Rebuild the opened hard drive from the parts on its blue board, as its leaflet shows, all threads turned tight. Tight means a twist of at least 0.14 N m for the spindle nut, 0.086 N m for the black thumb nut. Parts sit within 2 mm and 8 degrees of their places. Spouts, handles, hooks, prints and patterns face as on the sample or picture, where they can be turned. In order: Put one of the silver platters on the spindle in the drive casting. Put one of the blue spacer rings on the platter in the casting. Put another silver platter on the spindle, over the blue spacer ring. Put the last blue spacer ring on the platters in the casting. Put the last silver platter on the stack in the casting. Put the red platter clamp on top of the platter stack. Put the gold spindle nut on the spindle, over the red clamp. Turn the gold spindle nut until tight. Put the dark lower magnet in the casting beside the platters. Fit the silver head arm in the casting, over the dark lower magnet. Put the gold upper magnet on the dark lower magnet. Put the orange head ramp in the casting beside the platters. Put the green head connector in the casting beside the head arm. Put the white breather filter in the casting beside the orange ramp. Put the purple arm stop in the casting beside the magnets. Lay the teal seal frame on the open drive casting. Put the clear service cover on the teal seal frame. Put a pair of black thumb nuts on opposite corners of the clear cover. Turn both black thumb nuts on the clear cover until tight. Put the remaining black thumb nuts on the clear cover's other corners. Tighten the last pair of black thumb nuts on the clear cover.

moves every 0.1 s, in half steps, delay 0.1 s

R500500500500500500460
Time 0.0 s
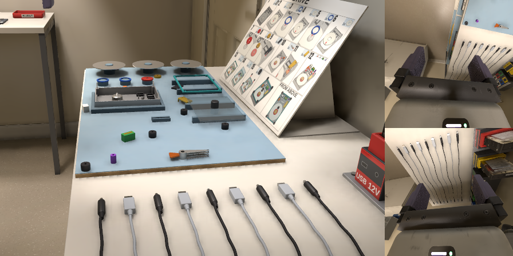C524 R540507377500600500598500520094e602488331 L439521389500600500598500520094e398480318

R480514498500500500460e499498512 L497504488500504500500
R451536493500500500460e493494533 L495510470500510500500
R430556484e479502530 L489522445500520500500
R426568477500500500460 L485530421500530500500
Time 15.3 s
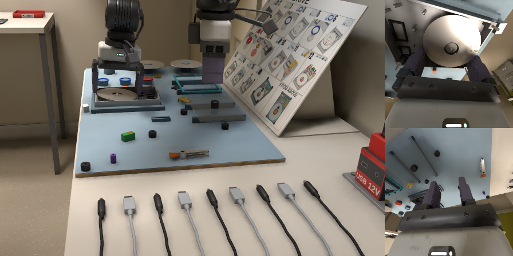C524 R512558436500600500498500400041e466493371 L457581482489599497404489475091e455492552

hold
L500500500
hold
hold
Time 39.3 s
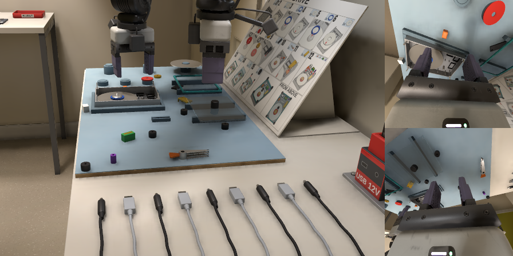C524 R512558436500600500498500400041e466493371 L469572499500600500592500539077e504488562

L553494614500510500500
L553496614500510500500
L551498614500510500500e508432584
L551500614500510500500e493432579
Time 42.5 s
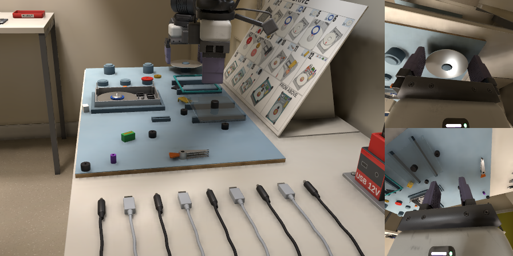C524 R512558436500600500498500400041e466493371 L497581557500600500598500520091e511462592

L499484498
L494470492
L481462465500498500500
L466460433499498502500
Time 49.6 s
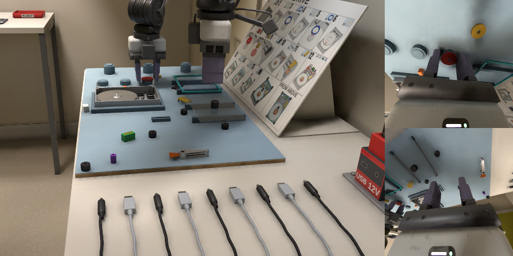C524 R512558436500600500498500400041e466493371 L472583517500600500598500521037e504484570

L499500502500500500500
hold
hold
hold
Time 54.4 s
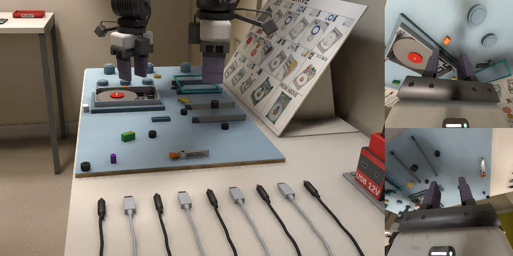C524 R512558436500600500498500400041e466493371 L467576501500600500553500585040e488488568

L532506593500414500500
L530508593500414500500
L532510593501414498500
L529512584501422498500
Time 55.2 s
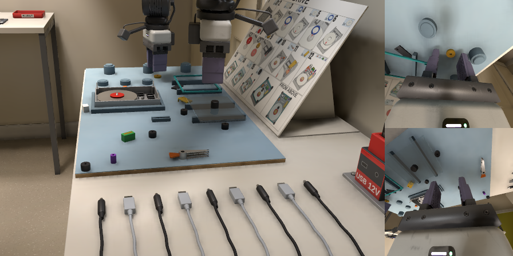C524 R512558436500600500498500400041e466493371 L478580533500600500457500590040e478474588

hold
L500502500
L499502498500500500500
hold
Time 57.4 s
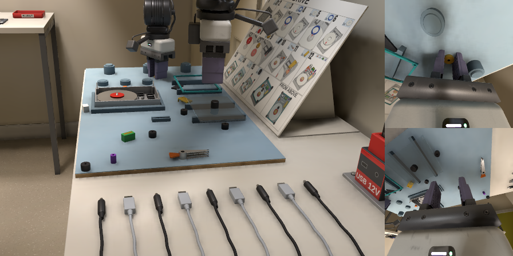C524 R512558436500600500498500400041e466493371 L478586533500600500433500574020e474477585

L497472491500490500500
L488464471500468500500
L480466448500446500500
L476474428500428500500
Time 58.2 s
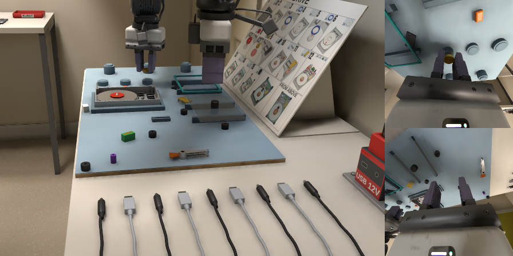C524 R512558436500600500498500400041e466493371 L470576510500600500400500500020e454481574

L473496418500416500500
L472498420500416500500
L472500420500416500500
L472502420500416500500
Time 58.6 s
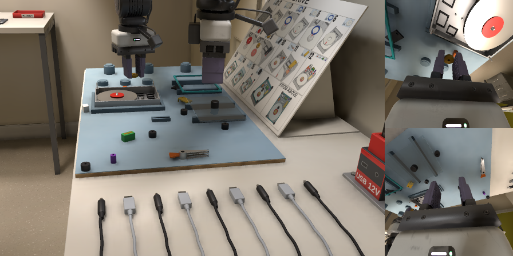C524 R512558436500600500498500400041e466493371 L464576493500600500419500441020e437484555

L474504421500418500500
L479506433500428500500
L483506447500444500500
L490506465500464500500
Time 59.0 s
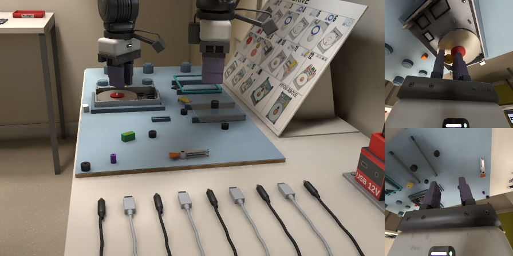C524 R512558436500600500498500400041e466493371 L459577479500600500460500408020e426482535

L493506481500480500500
L498504493500490500500
hold
L500500500
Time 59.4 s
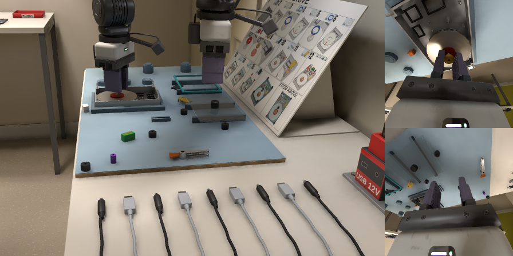C524 R512558436500600500498500400041e466493371 L458578476500600500470500405020e424482531

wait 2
L500504500
L500508500
L502510501
L502508501
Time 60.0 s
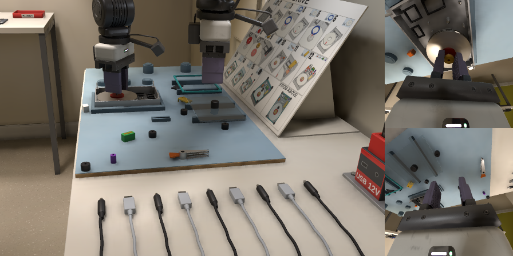C524 R512558436500600500498500400041e466493371 L458579476500600500469500405020e425482531

L500506500
L500506500
hold
hold
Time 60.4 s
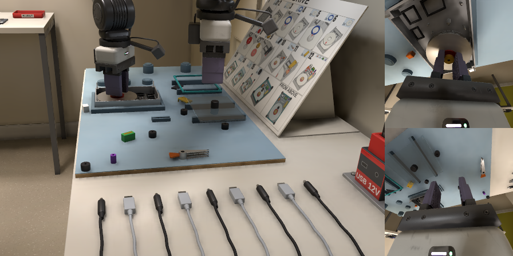C524 R512558436500600500498500400041e466493371 L459580476500600500469500405020e425483530

L500504500500546500500e529516528
L500504500500592500500
L500504500500612500500
L500504500500614500500
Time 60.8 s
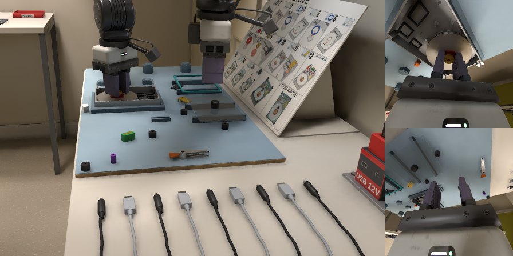C524 R512558436500600500498500400041e466493371 L458580476500600500426500433020e434487538

L500504500500614500500
L500504500500612500500
L500504500500614500500
L500504500500614500500
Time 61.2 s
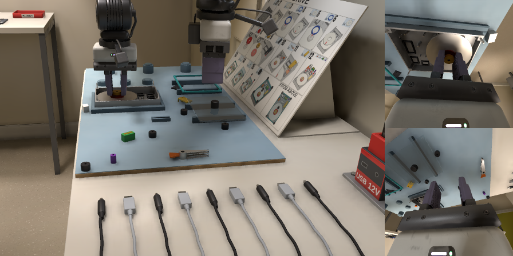C524 R512558436500600500498500400041e466493371 L458580476500600500400500510020e448492545

L500502500500612500500e578520518
L500502500500612500500
L500502500500614500500
L500502500500614500500
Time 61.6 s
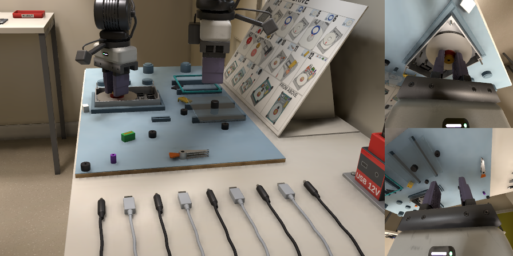C524 R512558436500600500498500400041e466493371 L458580476500600500439500580020e464496548

L500502500500614500500
L500502500500612500500
L500502500500614500500
L500502500500614500500
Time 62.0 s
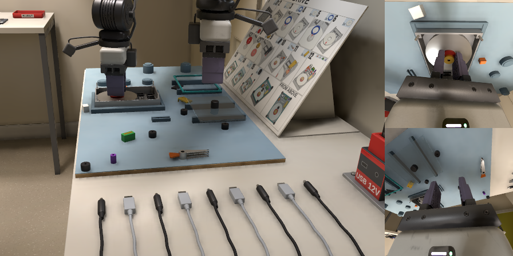C524 R512558436500600500498500400041e466493371 L458580476500600500518500598020e479497546

L500502500500612500500
L500502500500612500500
L500502500500614500500
L502502501500614500500e561498464
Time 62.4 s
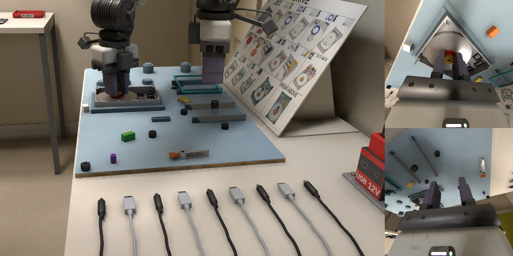C524 R512558436500600500498500400041e466493371 L458580476500600500584500554020e494498540

L500502500500614500500e550496465
L500502500500606500500
L500502500500566500500
L500502500500524500500
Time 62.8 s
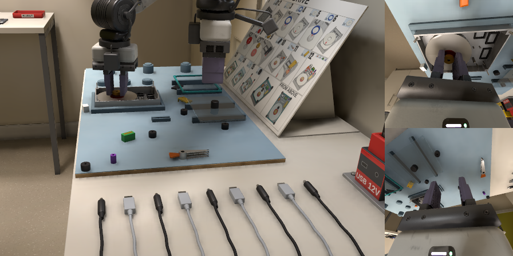C524 R512558436500600500498500400041e466493371 L458580476500600500599500488020e504497533

hold
hold
L499502502500500500510
L499502502500500500507
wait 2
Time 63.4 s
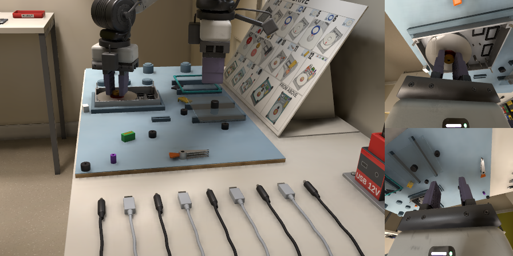C524 R512558436500600500498500400041e466493371 L458580476500600500599500486023e504497533

L500502500500492500500
L500500500500454500500
L500500500500412500500
L498500501500392500500
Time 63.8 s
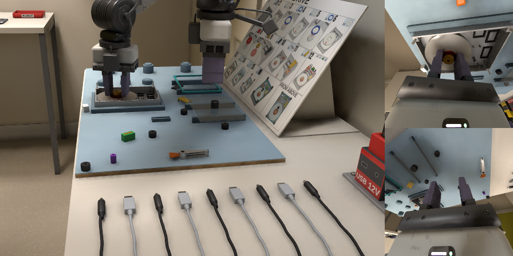C524 R512558436500600500498500400041e466493371 L459581476500600500600500509027e498497537

L498500499500388500500
L500500500500388500500
L500500500500388500500
L500498500501388498500
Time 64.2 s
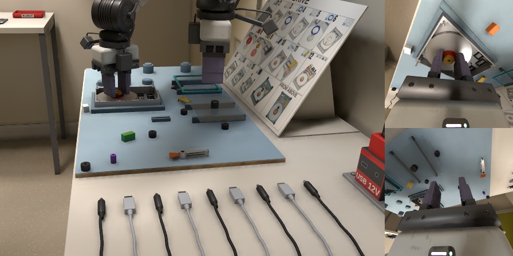C524 R512558436500600500498500400041e466493371 L458581476499600500561500579027e483498545

L500498500501386498500
L500500500499386498500
L500500500498388499500
L500500500500388500500
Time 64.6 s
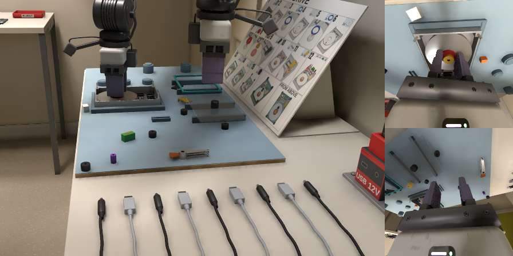C524 R512558436500600500498500400041e466493371 L458580476500600500481500598027e467496548

L501500498500388500500
L499500498501388498500
L498500499501388498500
L500500500500388500500
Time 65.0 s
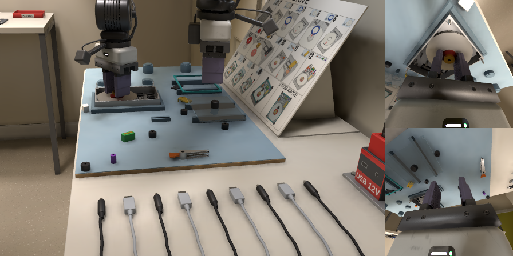C524 R512558436500600500498500400041e466493371 L458580476500600500414500552027e451493546

L500500500500388500500
L501498498500388500500
L499498498500388500500
L500498500501388498500
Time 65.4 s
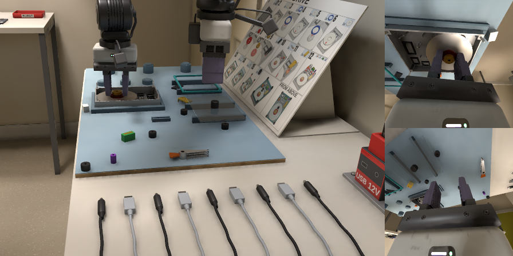C524 R512558436500600500498500400041e466493371 L458580476499600500404499471027e436488540

L500500500501388498500
L500500500500388500500
L501500498500388500500e449470442
L501498498500388500500
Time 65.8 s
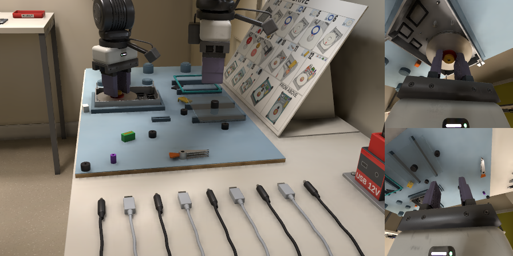C524 R512558436500600500498500400041e466493371 L458580476500600500457500410027e424482528

L500500500500388500500
L500500500500388500500
L500500500502396499500
L500498500502434499500e485480452
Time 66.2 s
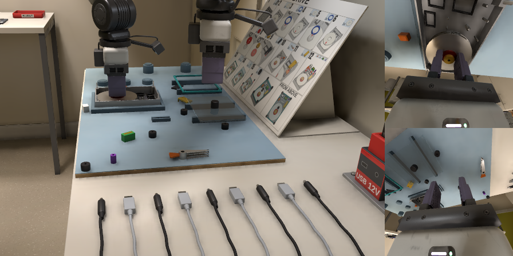C524 R512558436500600500498500400041e466493371 L458580476500600500538500407027e415474511

hold
L501500502500498500500
hold
hold
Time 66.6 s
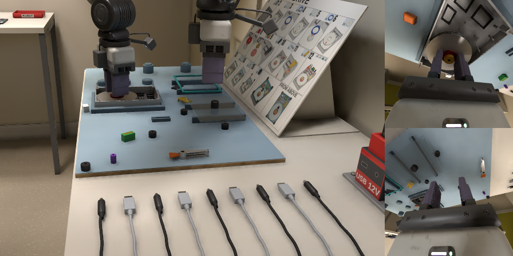C524 R512558436500600500498500400041e466493371 L458580476500600500555500417027e415474510

hold
hold
L500500500500500500472
hold
hold
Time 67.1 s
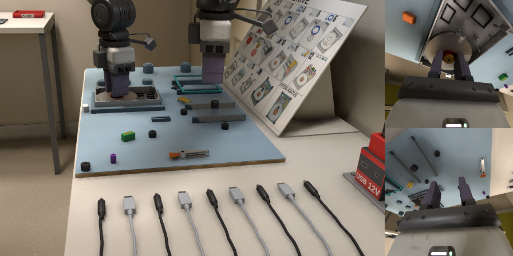C524 R512558436500600500498500400041e466493371 L458580476500600500555500417024e415474510

hold
hold
hold
L501500498500524500500
L501500498500570500500
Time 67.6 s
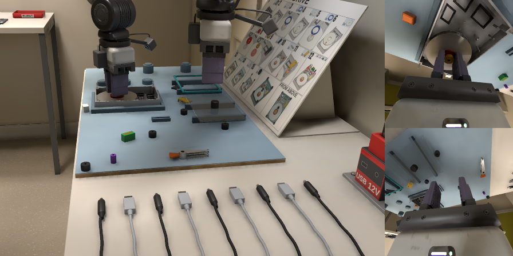C524 R512558436500600500498500400041e466493371 L458580476500600500554500416020e415474511

L500500500500602500500
L500500500500612500500
L500500500500612500500
L500500500500612500500
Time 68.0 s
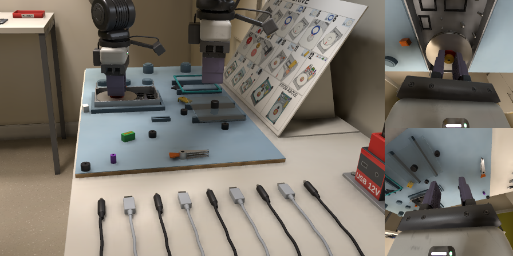C524 R512558436500600500498500400041e466493371 L458580476500600500483500401020e423481527

L500500500500612500500
L500500500500614500500e565534560
L502500501500612500500
L502500501500612500500
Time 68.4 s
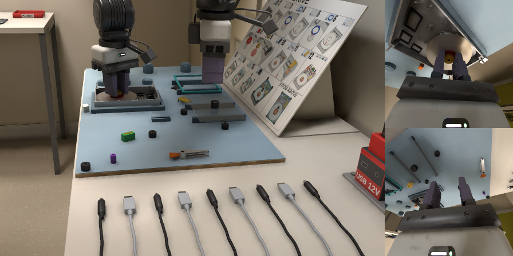C524 R512558436500600500498500400041e466493371 L458580476500600500415500447020e436488539

L500500500500612500500
L500500500500612500500
L502500501500612500500
L502500501500612500500
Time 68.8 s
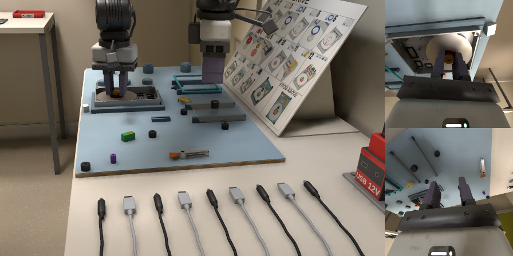C524 R512558436500600500498500400041e466493371 L458580476500600500404500527020e450493546

L502500501500612500500
L502500501500612500500
L502500501500612500500
L502500499500612500500
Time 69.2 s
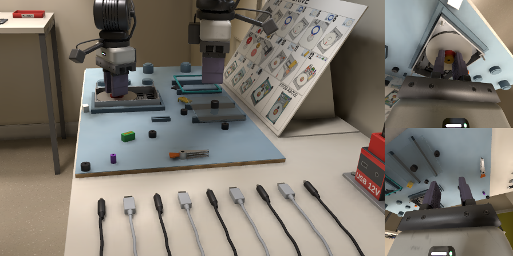C524 R512558436500600500498500400041e466493371 L458580476500600500455500589020e465496548

L502500499500614500500
L502500499500612500500
L502500499500612500500
L502500499500612500500
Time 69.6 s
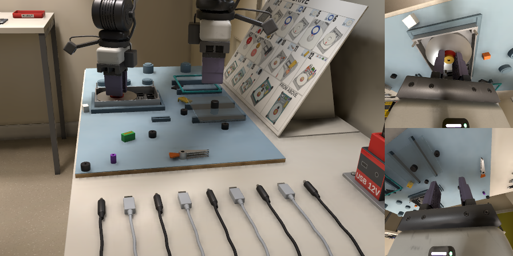C524 R512558436500600500498500400041e466493371 L458580476500600500536500593020e481497546

L502500499500612500500
L502500499500612500500e579500459
L502500499500614500500
L502500499500614500500
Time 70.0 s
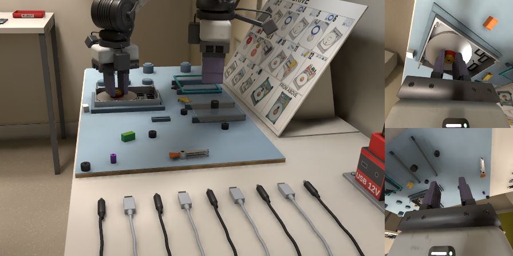C524 R512558436500600500498500400041e466493371 L458580476500600500594500535020e497497538

L502500499500586500500
L502500501500542500500
hold
hold
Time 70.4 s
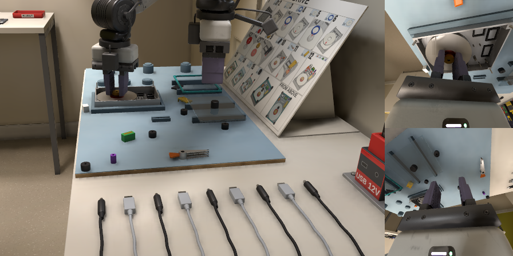C524 R512558436500600500498500400041e466493371 L458580476500600500599500485020e504496533

L500500500500498500510
L500500500500498500507
hold
hold
L501500498
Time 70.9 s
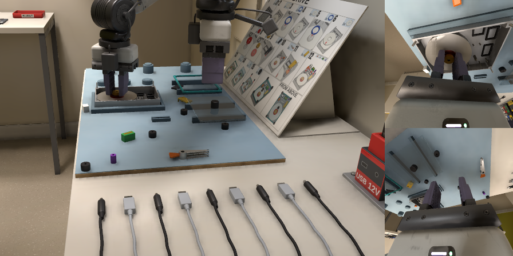C524 R512558436500600500498500400041e466493371 L458580477500600500599500485026e504497533

hold
L500498494500492500500
L499498498500454500500
L498500499500412500500
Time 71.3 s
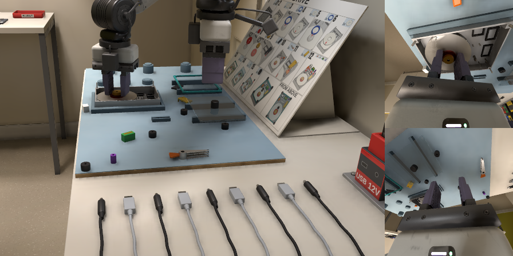C524 R512558436500600500498500400041e466493371 L459580476500600500600500491027e502497534

L498500501500390500500
L500500500500386500500
L501500498498388499500
L500500500499388498500
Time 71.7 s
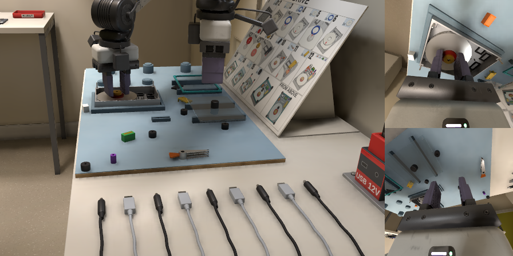C524 R512558436500600500498500400041e466493371 L458580476499600500576500565027e487498543

L500500500501388498500
L500500500500388500500
L500500500500388500500
L500500500500386500500
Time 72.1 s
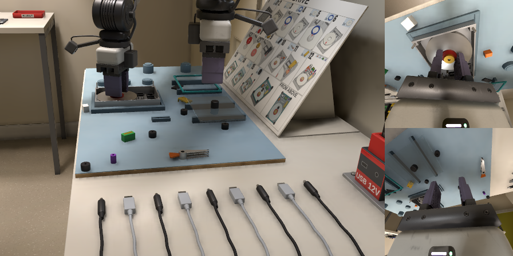C524 R512558436500600500498500400041e466493371 L459580476500600500503500600027e471497548

L499500498501386498500
L501500498501388498500
L500500500500390500500
L500500500500388500500
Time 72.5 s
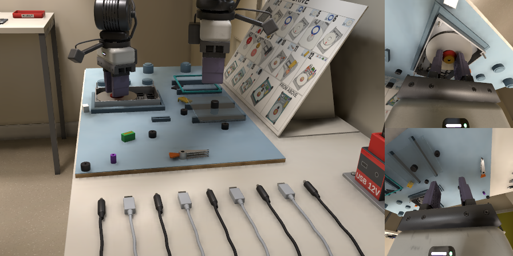C524 R512558436500600500498500400041e466493371 L459580476500600500427499569027e456494547

L499498498501388498500
L499498498501388498500
L501500498501388498500
L502500501500388500500
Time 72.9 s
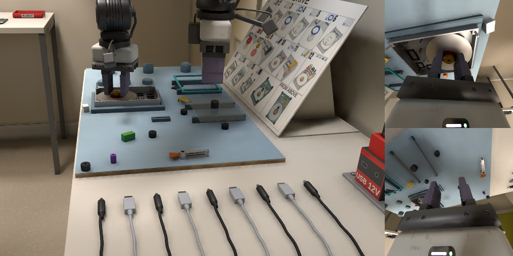C524 R512558436500600500498500400041e466493371 L458580476500600500400500492027e440490542

L500500500500386500500
L500500500501386498500
L498500499501388498500e442472449
L500500500500388500500
